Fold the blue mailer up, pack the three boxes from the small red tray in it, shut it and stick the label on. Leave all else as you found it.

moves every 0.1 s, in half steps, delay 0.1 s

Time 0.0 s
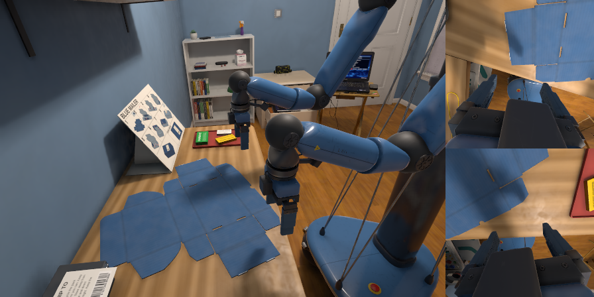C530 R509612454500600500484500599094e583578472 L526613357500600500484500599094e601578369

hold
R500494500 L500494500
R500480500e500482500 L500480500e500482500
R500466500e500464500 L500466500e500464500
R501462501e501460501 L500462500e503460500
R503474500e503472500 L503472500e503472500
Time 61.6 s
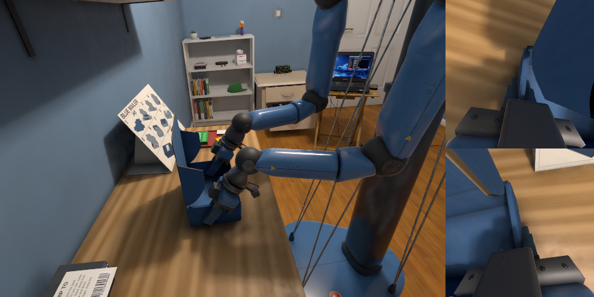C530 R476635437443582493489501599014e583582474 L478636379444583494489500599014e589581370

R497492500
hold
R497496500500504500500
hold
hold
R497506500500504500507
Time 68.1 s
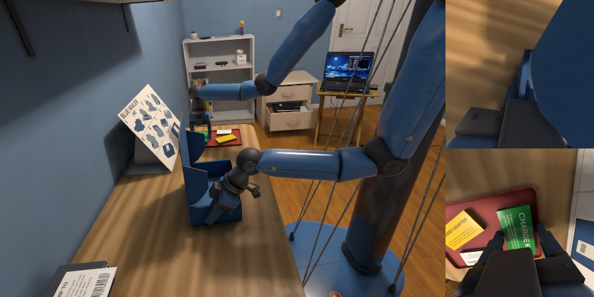C530 R463637517500600500400500499073e538567491 L478635379444582495491500600013e590581370

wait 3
R501502499500500500492
hold
hold
R501470499
R503438494501500501500
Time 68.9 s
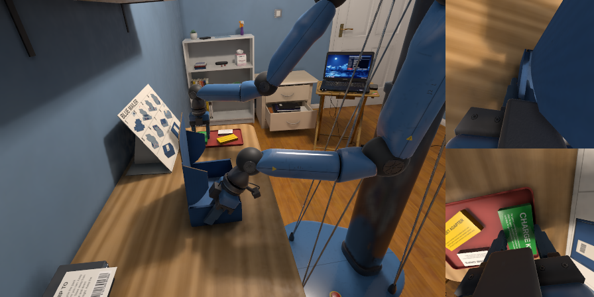C530 R463637517500600500400500499057e538567491 L478635379444582495491500600013e590581370

R511424465503498509500
R526424432504498513500
R540442399502498514500
R547466377500498514500
R550480366498498513500
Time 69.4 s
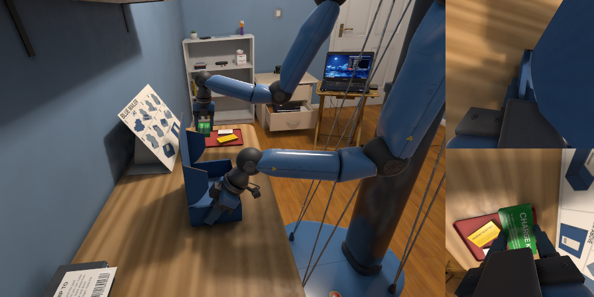C530 R470619500489599502401489497057e551575484 L478635379444582495491500600013e590581370

R551480364497496511500
R553470366494496508500
R553460366493496507500
R547460366491496503500
R541466363492496497500
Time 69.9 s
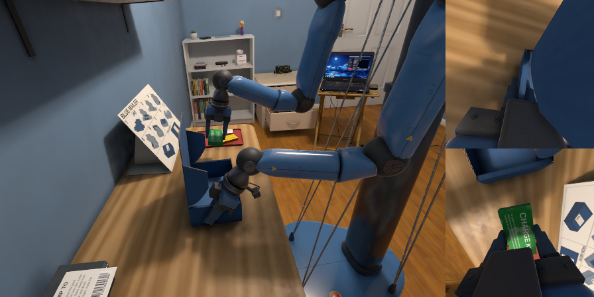C530 R485611464480598499402480495057e570581474 L478635379444582495491500600013e590581370

R527484359493496493500
R511506356495496489500
R493532361498496486500
R482554369500496486500
R476574386503496486500
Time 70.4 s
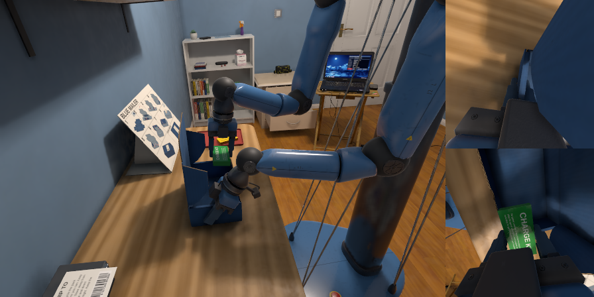C530 R489613427490599495401489492057e564579465 L478635379444582495491500600013e590581370

R475584406506498486500
R481580436505500490500
R490568469503500494500
R498552489
R499538496500500500515
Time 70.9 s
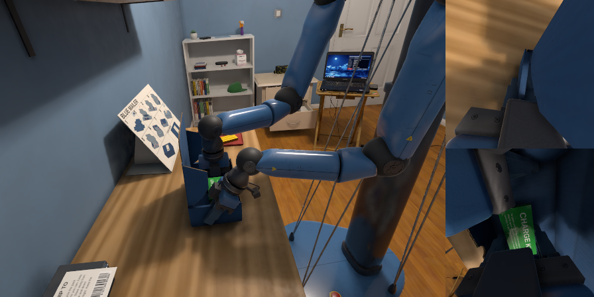C530 R484634409500600500400500491057e552572453 L478635379444582495491500600013e590581370

R499522499
R500508500
hold
hold
hold
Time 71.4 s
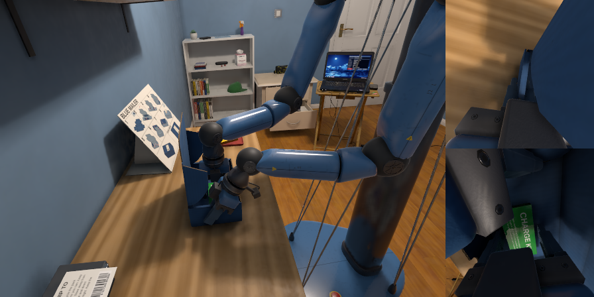C530 R484638409500600500400500491072e551572452 L478635379444582495491500600013e590581370

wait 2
R499468499
R499432501499502501500
R501402518494512508500
R506392541490526515500
R530422576488536517500
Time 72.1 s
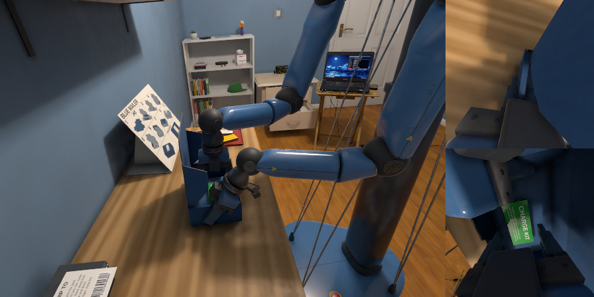C530 R484621412495600497400495497072e556575457 L478635379444582495491500600013e590581370

R556462609488542514496
R565490628490546512500
R556504634491550508494
R535516640496554504500
R512522645499556501500
